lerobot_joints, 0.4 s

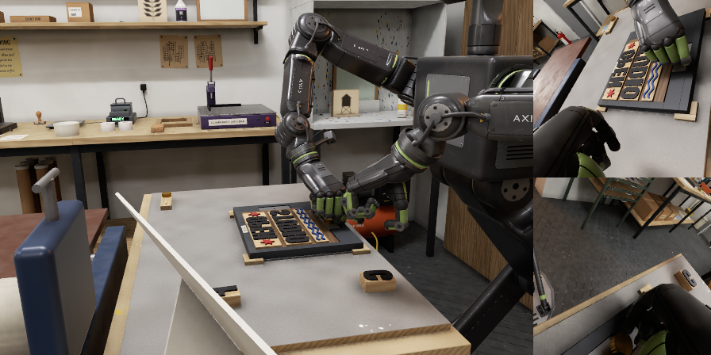R joints 118 11 -141 104 -4 31 81, 356 8 30, 0 0 -100, -46 89 0, 11, tips 17 28 106, 18 63 107, 6 44 72, -10 40 64, -21 39 58. L joints 120 84 -121 134 88 -50 5, 358 241 106, 0 0 -100, -71 71 0, 21, tips 16 -22 107, 17 -71 108, 6 -44 74, -10 -40 66, -21 -39 59. Torso joints 384. Base. Camera 657 906 386, -17 -95 -26, -98 18 -2
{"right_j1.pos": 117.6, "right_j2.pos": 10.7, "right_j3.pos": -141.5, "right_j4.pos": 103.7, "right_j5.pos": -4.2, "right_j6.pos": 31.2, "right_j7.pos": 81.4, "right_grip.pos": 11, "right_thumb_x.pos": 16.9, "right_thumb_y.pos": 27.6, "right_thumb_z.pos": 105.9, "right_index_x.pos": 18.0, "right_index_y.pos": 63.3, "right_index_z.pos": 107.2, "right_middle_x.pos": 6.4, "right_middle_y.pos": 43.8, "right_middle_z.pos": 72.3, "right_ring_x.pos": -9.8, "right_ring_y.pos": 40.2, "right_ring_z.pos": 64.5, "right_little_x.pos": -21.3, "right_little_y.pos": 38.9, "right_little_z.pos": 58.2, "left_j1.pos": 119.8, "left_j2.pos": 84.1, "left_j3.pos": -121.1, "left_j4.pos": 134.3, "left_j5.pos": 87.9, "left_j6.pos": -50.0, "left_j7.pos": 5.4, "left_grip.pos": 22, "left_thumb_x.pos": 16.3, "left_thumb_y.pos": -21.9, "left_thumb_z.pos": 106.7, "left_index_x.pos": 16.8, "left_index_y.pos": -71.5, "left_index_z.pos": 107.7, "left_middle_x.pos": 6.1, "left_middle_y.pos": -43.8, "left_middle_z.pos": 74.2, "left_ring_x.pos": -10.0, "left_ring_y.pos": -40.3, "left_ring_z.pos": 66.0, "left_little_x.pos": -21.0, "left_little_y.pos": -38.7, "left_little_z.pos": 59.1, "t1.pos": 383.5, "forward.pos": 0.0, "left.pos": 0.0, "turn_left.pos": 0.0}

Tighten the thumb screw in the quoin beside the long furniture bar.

{"right_j1.pos": 122.1, "right_j2.pos": 12.6, "right_j3.pos": -144.5, "right_j4.pos": 117.5, "right_j5.pos": 7.2, "right_j6.pos": 2.7, "right_j7.pos": 95.6, "right_grip.pos": 0, "right_thumb_x.pos": 18.3, "right_thumb_y.pos": 36.8, "right_thumb_z.pos": 103.0, "right_index_x.pos": 19.4, "right_index_y.pos": 53.0, "right_index_z.pos": 103.4, "right_middle_x.pos": 6.4, "right_middle_y.pos": 43.8, "right_middle_z.pos": 68.4, "right_ring_x.pos": -9.7, "right_ring_y.pos": 39.9, "right_ring_z.pos": 60.4, "right_little_x.pos": -20.2, "right_little_y.pos": 39.9, "right_little_z.pos": 53.8, "left_j1.pos": 119.8, "left_j2.pos": 84.2, "left_j3.pos": -121.1, "left_j4.pos": 134.3, "left_j5.pos": 87.9, "left_j6.pos": -50.0, "left_j7.pos": 5.4, "left_grip.pos": 22, "left_thumb_x.pos": 16.3, "left_thumb_y.pos": -21.8, "left_thumb_z.pos": 106.7, "left_index_x.pos": 16.8, "left_index_y.pos": -71.5, "left_index_z.pos": 107.6, "left_middle_x.pos": 6.1, "left_middle_y.pos": -44.0, "left_middle_z.pos": 73.5, "left_ring_x.pos": -10.0, "left_ring_y.pos": -40.3, "left_ring_z.pos": 65.3, "left_little_x.pos": -20.7, "left_little_y.pos": -38.8, "left_little_z.pos": 59.1, "t1.pos": 383.5, "forward.pos": 0.0, "left.pos": 0.0, "turn_left.pos": 0.0}
